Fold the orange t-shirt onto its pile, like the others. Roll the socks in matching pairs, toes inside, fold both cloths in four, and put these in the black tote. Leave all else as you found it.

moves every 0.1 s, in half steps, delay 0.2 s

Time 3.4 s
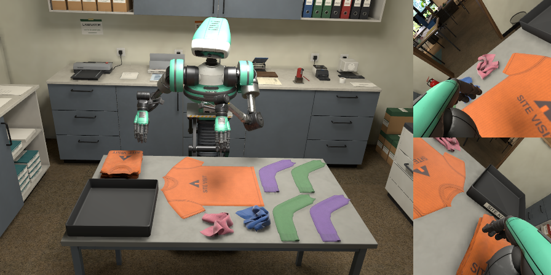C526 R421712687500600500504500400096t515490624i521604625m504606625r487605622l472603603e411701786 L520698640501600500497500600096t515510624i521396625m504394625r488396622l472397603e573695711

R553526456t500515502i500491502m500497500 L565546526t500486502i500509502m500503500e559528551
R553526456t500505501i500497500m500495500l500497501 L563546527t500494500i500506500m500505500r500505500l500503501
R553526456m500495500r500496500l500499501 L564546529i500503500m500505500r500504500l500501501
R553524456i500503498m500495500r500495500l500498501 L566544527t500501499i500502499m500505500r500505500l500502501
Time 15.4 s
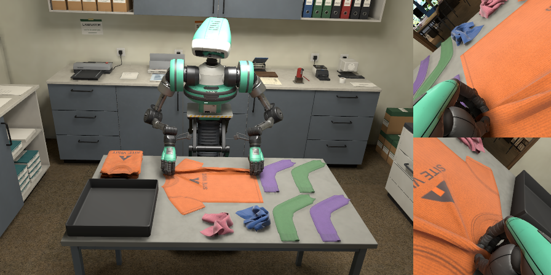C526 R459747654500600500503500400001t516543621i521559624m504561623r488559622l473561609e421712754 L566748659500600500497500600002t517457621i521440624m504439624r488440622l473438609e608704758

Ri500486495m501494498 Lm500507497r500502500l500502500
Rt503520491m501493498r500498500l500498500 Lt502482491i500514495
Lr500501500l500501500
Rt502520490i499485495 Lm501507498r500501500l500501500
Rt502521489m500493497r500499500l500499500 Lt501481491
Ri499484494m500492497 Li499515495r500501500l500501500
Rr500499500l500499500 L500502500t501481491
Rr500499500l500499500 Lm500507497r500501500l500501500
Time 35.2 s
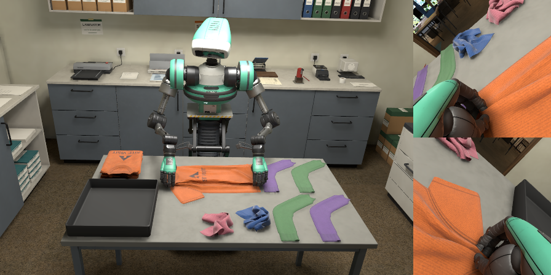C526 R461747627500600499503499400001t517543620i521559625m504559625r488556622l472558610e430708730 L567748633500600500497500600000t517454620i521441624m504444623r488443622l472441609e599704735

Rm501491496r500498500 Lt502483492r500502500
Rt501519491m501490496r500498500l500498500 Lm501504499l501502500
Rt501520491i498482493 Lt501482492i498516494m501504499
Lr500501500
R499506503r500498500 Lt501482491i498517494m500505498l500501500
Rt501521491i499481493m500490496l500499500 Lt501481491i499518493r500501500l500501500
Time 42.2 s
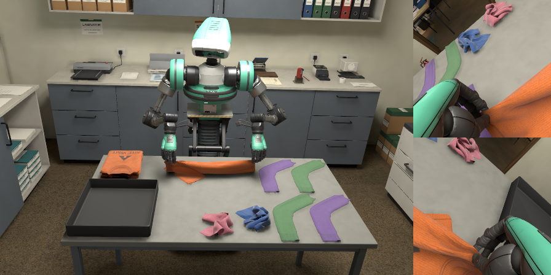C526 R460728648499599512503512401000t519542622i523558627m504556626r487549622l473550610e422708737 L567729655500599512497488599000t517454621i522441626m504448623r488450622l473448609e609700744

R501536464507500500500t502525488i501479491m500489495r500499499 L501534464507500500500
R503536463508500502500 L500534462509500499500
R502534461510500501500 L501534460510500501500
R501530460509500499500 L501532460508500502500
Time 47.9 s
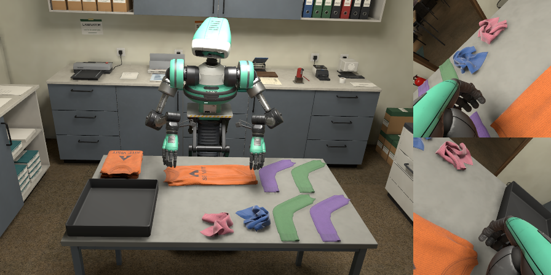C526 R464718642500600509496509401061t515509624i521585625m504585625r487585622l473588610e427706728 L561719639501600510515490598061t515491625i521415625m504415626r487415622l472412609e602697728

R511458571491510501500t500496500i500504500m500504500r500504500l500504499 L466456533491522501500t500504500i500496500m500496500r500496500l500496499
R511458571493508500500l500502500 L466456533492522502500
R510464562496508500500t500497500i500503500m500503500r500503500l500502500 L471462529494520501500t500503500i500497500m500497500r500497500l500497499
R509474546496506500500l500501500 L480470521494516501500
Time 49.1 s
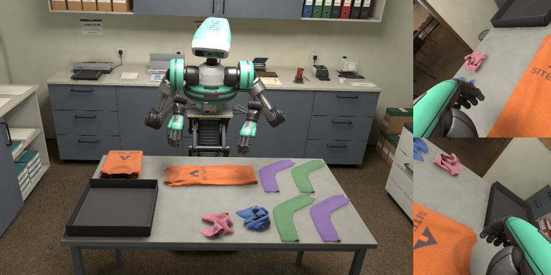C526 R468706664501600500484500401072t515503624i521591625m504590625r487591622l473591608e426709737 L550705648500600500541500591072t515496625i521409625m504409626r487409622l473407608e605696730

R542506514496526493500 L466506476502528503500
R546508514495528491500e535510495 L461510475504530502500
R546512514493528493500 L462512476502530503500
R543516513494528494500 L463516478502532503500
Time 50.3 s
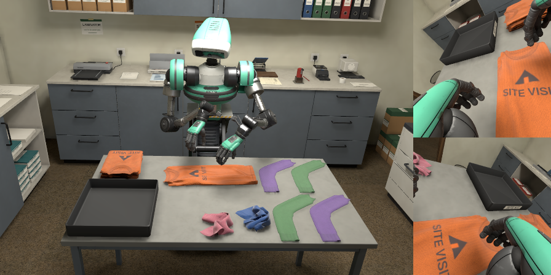C526 R494716669510598485433495426072t515503624i521591625m504590625r487591622l473591608e448716740 L528717637496599509587499549072t515496625i521409625m504409626r487409622l473407608e589693714

R534534502494526494500 L467536492502530503500
R534536502494526494500 L466538495502528503500
R534540502495524496500 L466538498502526503500
R535550500496522498500e519496493 L463548501501522502500
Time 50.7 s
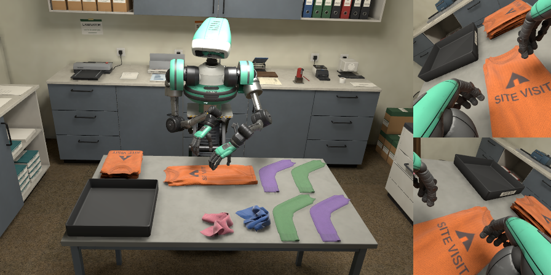C526 R501723670511597478419496442072t515503624i521591625m504590625r487591622l473591608e457717743 L521724635496599512596501527072t515496625i521409625m504409626r487409622l473407608e581690709

R535558495497518499500e505492474 L465558500498518501500
R524560493497516499500e497492469 L472560501498516501500
R516556495497512499500e498494482 L481556500498514501500
R506546499500506500500e499498498 L491546501
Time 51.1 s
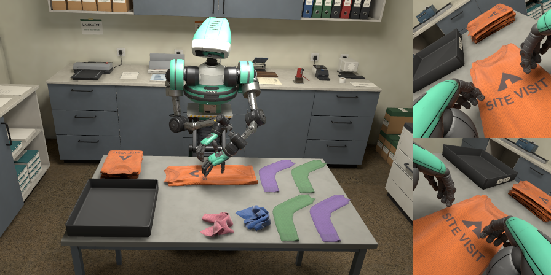C526 R509736669507596473410495457072t515503624i521591625m504590625r487591622l473591608e462716740 L513737635496599514599502510072t515496625i521409625m504409626r487409622l473407608e569688705

R503536501500502500500e499502506 L498536501500502500500
R501528502 L503526501
R500518500 L500518500
R500508500 L500510500
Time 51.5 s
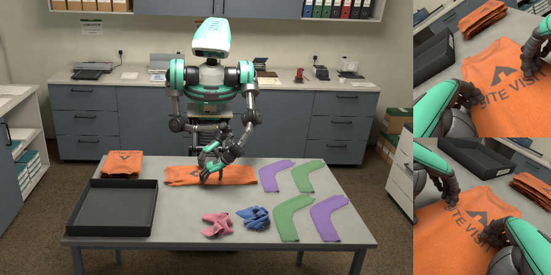C526 R510745668506596472409495460072t515503624i521591625m504590625r487591622l473591608e462716740 L512745636497599514600502506072t515496625i521409625m504409626r487409622l473407608e565687704

R498504501 L500504500
hold
hold
R500504500 L500504500m501500500
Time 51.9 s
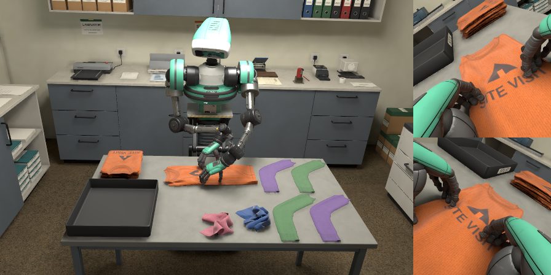C526 R510746668506596472409495460072t515503624i521591625m504590625r487591621l473591608e462716740 L512747636497599514600502507072t515497625i521409625m504409626r487409622l473407608e565687704

R500508500 L500506500t501501500
hold
Rm500501501
Lt500501499
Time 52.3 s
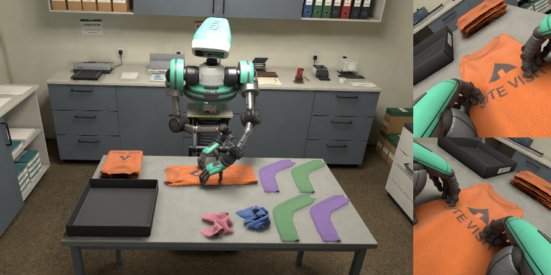C526 R510746668506596472409494460073t516503624i521591625m504590625r488591621l473591608e462716741 L512747635497599514600502507073t515497625i521409625m504409626r487409622l473407608e565687704

hold
Rt499500500m500501500 Lm500500499
Rt499504500i500497500m500497500r500496500l500496501 Lt500496500i500504500m500503499r500503500l500503501
Rt499506500i500495500m500495500r500494500l500495501 Lt500493501i500506500m500505500r500504500l500505501
Lt500493501m500505501r500504500l500504501
Rt499506500i500495500m500495500r500495500 Li500504500m500505500r500504500l500503500
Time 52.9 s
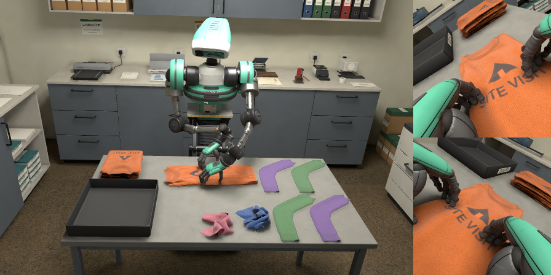C526 R510746668506596472409494460070t516504624i521589625m504590625r488590621l473588610e462716741 L512747636497599514600502507071t515497624i521411625m504410625r487410622l473409609e565687704

Rt500508500m500498500r500494500l499500498 Lt500492500i500504500m500502500r500506500l500505500
Rt500520499i499491500m500495500r500493500l499500498 Lt501480498i499510499m500504499r500506500
Rt501530495i499485498m500491499r499493501l499498498 Lt502469495i499515499m500508499r500505500l500504500
Rt501530493i500483497m500489498r499493501l499497499 Lt502469493i499517498m500511499r500506500l500505500
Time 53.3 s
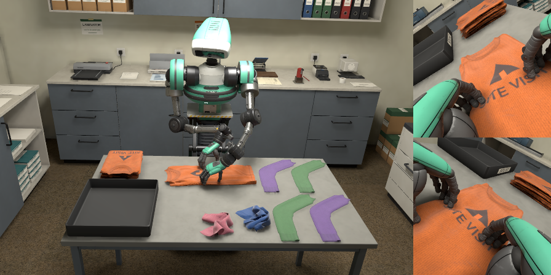C526 R510746668506596472409494460058t516511624i521583625m504586625r488585621l473583610e462716741 L512747636497599514600502507059t515490625i521417625m504415625r488416622l473416609e565687704

Rt502524493i500484497m500487498r499489500l500492500 Lt501477493i500516497m500513499r500509500l500508500
Rt501515495i500488498m500488499r500488500l500490500 Lt501485495i500513497m500512499r500511500l500510500
Rt501509497i500490498m500490499r500487500l500490500 Li500510498m500511499r500510500l500510500
Rt500509497i500490498m500492499r500492500l500492500 Lt501491497i500511498m500509499r500508500l500508500
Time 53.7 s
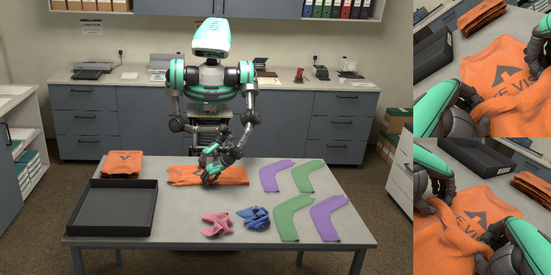C526 R509746668506596472409494460008t517544618i521564623m504570623r488576621l472575609e462716740 L512747636497599514600502507009t517457618i520436623m504429624r488427622l473425609e565687704

Rt501510496i500489497m500493499r500496499l500494500 Lt501489496i500512497m500507499r500506500l500506500
Rt501511496r500497499l500495500 Lt501488495i500512497m500506499r500505500l500505500
Rt501513495i499488497m500494500l500496500 Lt501486495i500513496m500506499r500505500l500505500
Rm500495499 Lt501486494i499514496m500506499
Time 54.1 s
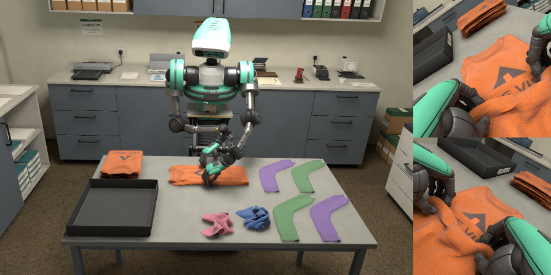C526 R510746668506596472409494460004t518544619i521562623m504564623r488570620l472566609e462716740 L512747636497599514600503507005t517457619i521438624m504436624r488436622l473434609e565687704

Rt501514494i499486496m500494499l500497500 Lt501485493i499515495m500506498r500503499l500503500
Rt501515493i500485495m500493498l500497500 Lt501484493i499516495m500507498r500503499l500503500
hold
Rt501516493 Lr500502500
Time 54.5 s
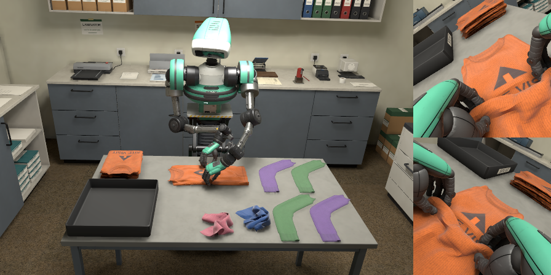C526 R510746668506596472409494460003t518544620i521562624m504562624r488569620l472562609e462716740 L512747636497599514600503507004t517457620i521438625m504438624r488440622l473438609e565687704

Rl500499500 Lt501482492i499517494m500507498r500502500l500501500
Rm500493498 Ll500501500
R500504500t500517492i499484495 Li499518494r500502500
R500500500l501499500 L502496499m500507498l500501500
R502492499 L502488499t501481491l500501500
R503480501t501518492i498484494m501492498l500498500 L500478500i500518493m501507497r500502500l500502500
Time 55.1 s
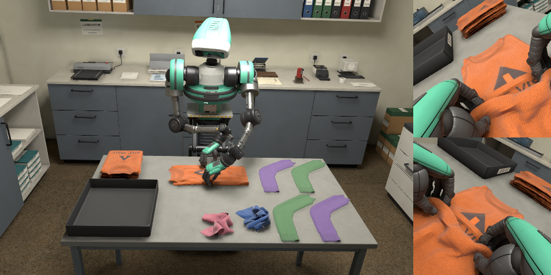C526 R510746668506596472409494460003t518543621i522561625m504561624r488568620l472560609e461716740 L512747636497599514600502506004t517457621i520438625m504439624r487443622l472441609e565687704

R500470500500502500500t501519491r500499500 L499470498500502500500i500519493m501507497
R500464500i498483494 L499464498t502480491
R500458500499500498500m500492497 L499460498
R499454498499498498500r500499500e512498504 L501456497500498500500m500507497
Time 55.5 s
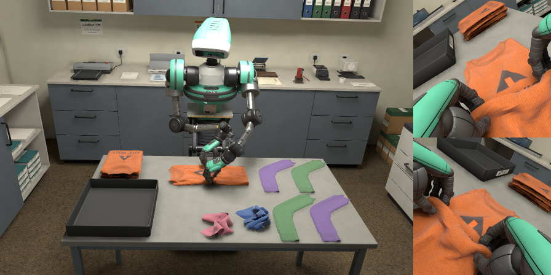C526 R510742668506596473408494460003t518543621i521561625m505560625r488567620l472558609e462716740 L512742635497599514600502506003t517457621i520438626m504440625r487445622l472443609e566687704

R498452497499496498500t501520491l500499500e517500513 L501450494t501479490r500501500l500501500
R499448494499494498500i500482493e522500512 L502444492500496500500i500520493m500508497
R498444492499494498500t501521490r500499500e524500509 L502442492
R495442489498494497500m500491496e525498506 L503442489500496500500r500501500
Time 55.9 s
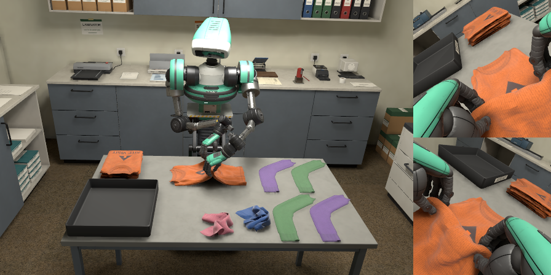C526 R510732668508596472409496458002t517543621i520561625m504560625r488566620l472557609e464715740 L512732634497599514600502507003t517457621i520438626m504440625r487445622l472444609e568686703

R497442488496494498500l501499500e524494501 L502442487500496500500t501478490m501508497l500501500
R496442486496492498500e518494496 L503444486500494500500
R496444486498490497500r500499500e514492489 L505444485500492500500i498520492r500501500
R495446484498488497500e509492485 L506444482500488500500i498521492m500509496r500502500l500501500
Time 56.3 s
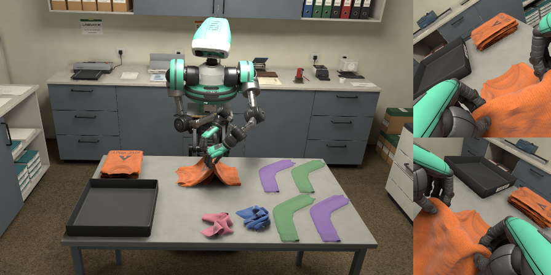C526 R509718665512595471412497453002t517543621i520561625m503560625r488565620l473556609e471714741 L512718631496599513599502511003t518457622i522438626m504441625r487446622l472445609e569681700

R493444481498488497500e506492480 L506442480500488500500t501477489
R490444480496486498500e504492476 L509446480500486500500
R489446478498486497500r500499500e503490475 L509446480500486500500
R490448476497486495500e499488472 L509446480500486500500
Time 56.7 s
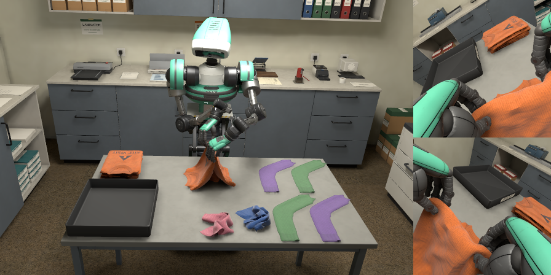C526 R508707661517594471416498446002t517543622i519561625m503560625r488565620l473556609e472713738 L514708628495599513598502519003t518457622i522438626m504441625r487447622l472446609e570677699

R490452476497486495500e497488472 L509450480500486500500
R488456477498484497500e490488469 L509456485500484500500
R488458477496482498500e484488466 L510460489501484502500
R486462478496480498500e473488463 L511462491499480503500m501509496
